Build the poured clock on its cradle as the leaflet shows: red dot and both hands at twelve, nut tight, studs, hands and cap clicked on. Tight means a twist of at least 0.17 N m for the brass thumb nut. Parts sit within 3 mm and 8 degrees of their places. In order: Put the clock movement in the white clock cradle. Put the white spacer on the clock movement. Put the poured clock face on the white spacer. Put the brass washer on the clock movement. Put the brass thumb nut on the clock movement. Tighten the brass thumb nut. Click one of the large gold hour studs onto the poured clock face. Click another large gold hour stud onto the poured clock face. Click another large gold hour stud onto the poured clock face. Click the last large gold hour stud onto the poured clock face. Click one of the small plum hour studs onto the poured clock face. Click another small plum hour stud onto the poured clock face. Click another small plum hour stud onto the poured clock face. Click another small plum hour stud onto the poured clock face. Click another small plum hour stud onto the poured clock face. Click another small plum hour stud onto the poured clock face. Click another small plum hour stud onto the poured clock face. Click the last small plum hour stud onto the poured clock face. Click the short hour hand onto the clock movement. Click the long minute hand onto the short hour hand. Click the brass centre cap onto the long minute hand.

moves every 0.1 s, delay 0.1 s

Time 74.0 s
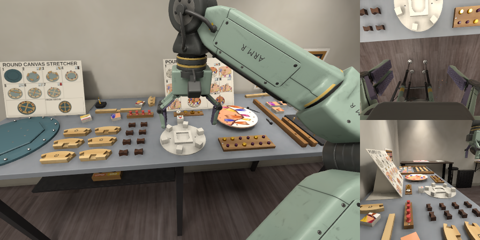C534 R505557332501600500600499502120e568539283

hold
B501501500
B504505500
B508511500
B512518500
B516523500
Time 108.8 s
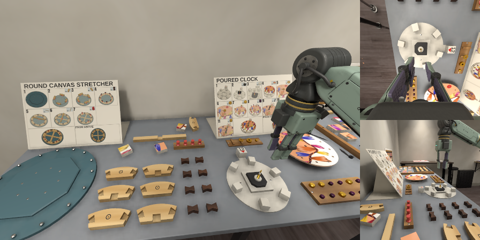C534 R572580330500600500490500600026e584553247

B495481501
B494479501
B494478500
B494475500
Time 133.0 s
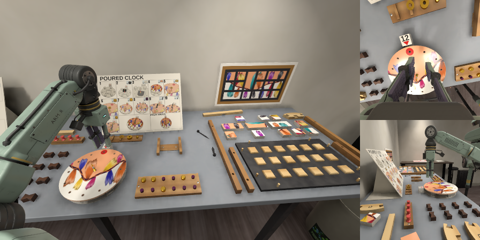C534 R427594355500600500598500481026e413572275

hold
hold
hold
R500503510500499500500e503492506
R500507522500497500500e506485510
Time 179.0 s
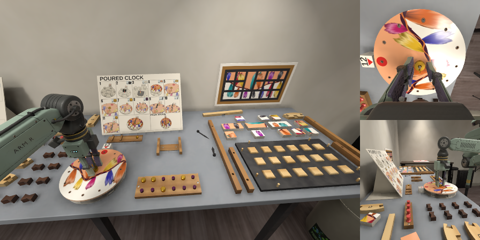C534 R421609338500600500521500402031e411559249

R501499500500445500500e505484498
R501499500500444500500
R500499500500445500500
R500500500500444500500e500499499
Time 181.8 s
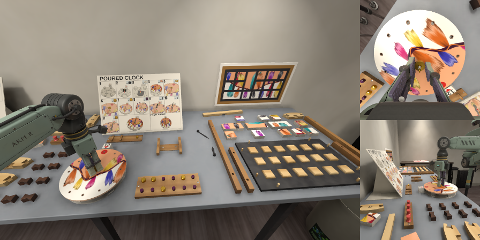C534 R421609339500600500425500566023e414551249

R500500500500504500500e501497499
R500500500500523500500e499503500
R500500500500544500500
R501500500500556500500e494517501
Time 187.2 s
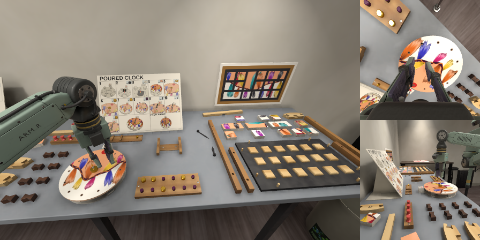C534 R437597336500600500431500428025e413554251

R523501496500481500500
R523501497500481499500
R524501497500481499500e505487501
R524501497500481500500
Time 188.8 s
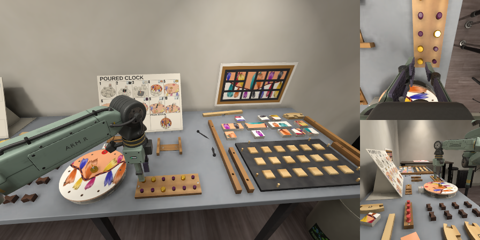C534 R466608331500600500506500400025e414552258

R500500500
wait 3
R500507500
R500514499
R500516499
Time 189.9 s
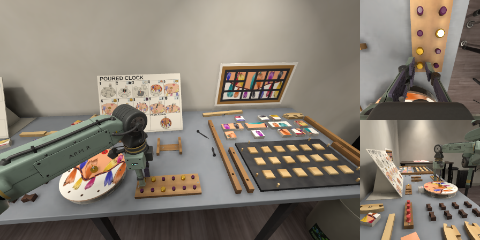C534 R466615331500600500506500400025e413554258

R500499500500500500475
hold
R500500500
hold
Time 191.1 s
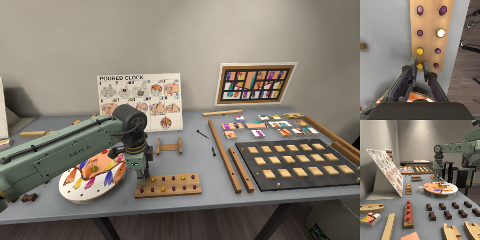C534 R466614331500600500506500400015e413554258

R487472508
R474476516e502495501
R463485524e501498504
R458495527e500503507
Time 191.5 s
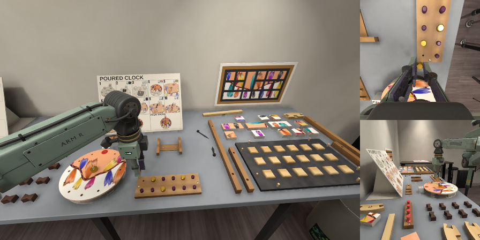C534 R459603336500600500506500400015e414552258

R456501529e500506510
R455501529e500507512
R456500529e501505515
R456501529e502504517
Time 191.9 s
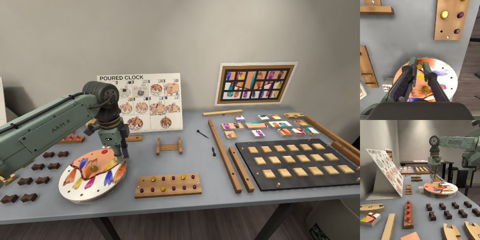C534 R441603348501600500506499400015e414554263

R456501528
R458502527
R468506520
R481511513
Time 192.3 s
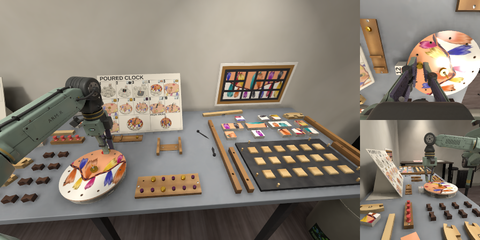C534 R424603359501600500507500400015e415558271

R491509506
R496504502
R499501501
hold
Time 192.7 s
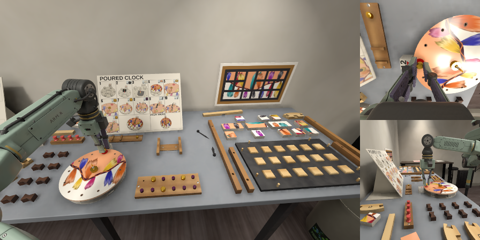C534 R420606361500600500506500400015e415559272

hold
hold
hold
R500504500
R501508500e500499500
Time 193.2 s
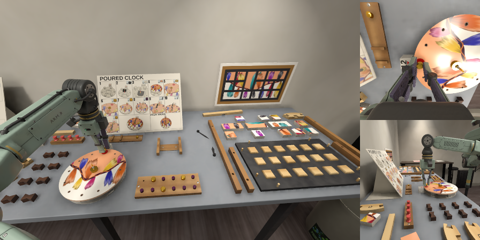C534 R420607361500600500506500400015e415559272

R501509499e499501499
R500507500e499502499
R500508500
R500510500
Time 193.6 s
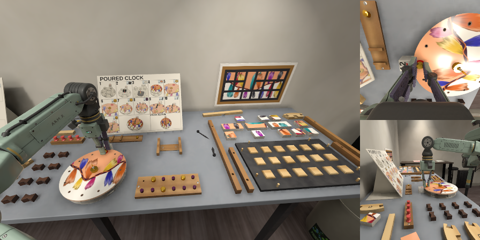C534 R420609362500600501506501400015e415560272

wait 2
R500507500
R500504500
R500501500
R500498500
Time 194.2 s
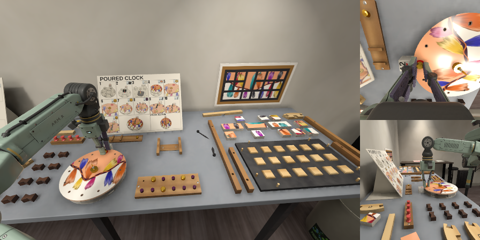C534 R420609361500600501506501400015e415560272

hold
hold
R500498500
hold
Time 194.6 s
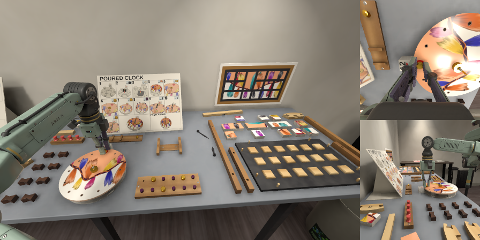C534 R420608361500600500506500400015e415560272

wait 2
R498501500500498500500
R497502500500496500510
R497502500500496500500
hold
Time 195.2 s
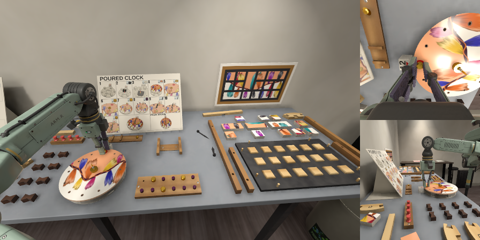C534 R419609361500600501509501400015e415560272

hold
hold
hold
R507492497
R515485492
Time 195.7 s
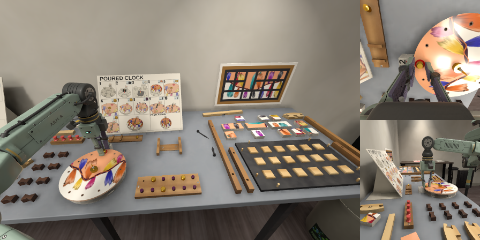C534 R419609361500600500511500401025e415560271

R529486485e500489489
R540495479e499490485
R547500476e499492485
R549500475e499493487
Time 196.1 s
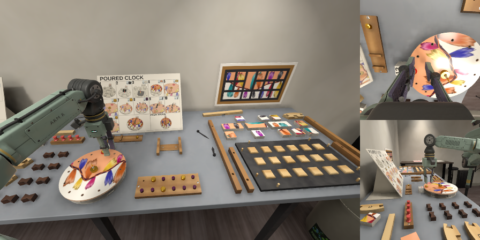C534 R432604354499600501511501401025e414555265

R548500475e500494490
R548500475e501493493
R549501474e502493496
R550500475e503492499
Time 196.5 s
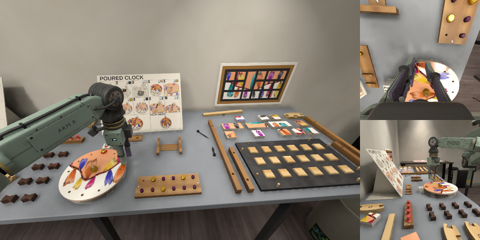C534 R452605344499600501511501401025e415552262

R549500476e503492502
R546501477e504492504
R533506483
R522511489
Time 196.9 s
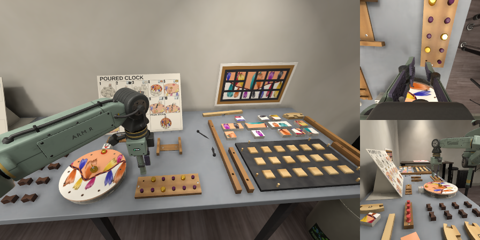C534 R471605334499600501511501401025e416549263

R510509496
R504505498
hold
R500500500
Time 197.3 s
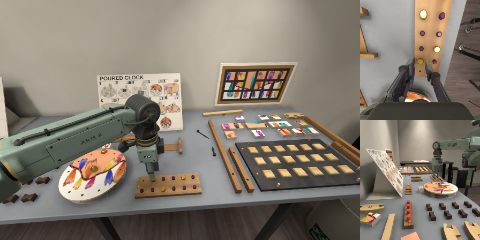C534 R475608332500600500511501401025e416550264

hold
hold
hold
R500507500
R500514499
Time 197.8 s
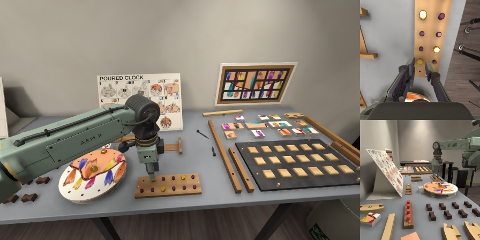C534 R475608332500600500511500401025e416550264

R500517499
R499513500e500502501
R500507500
R500503500
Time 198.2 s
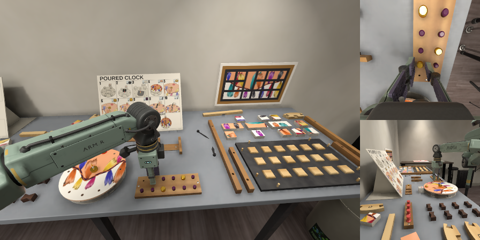C534 R475614332500600500511500401025e415552264

hold
R500500500500500500475
hold
hold
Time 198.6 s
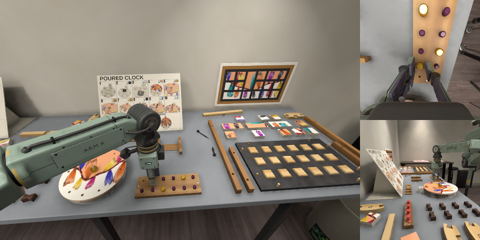C534 R475615332500600500511500401023e415552264

hold
hold
hold
hold
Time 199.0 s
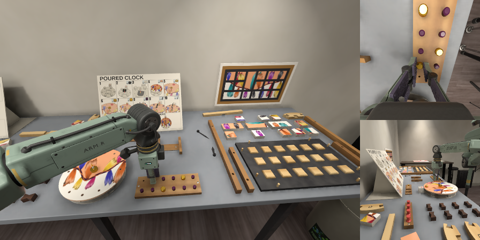C534 R475615332500600500511500401015e415552264

hold
hold
hold
R500488500
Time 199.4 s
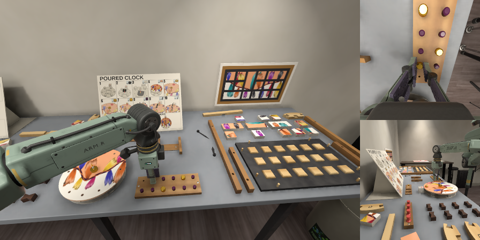C534 R475615332500600500511500401015e415552264

R498476501
R485472503
R471476507e499495487
R459485510e497501485
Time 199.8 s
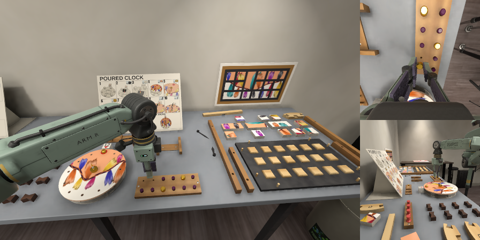C534 R470605333500600500511500401015e415550261

R452494511e496506486
R451501512e495510489
R453502511e496508492
R464506508e497507495
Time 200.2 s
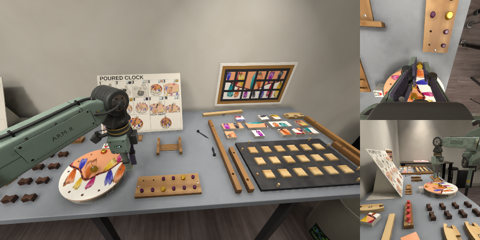C534 R450603338501600500511500401015e413553256

R478510505
R491509503
R497504501
R499501500
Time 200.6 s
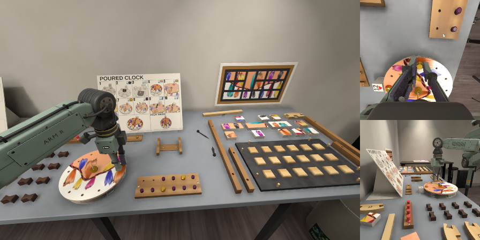C534 R444606339500600500511500401015e412555255

hold
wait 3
R500504500
R500508499
R500509499
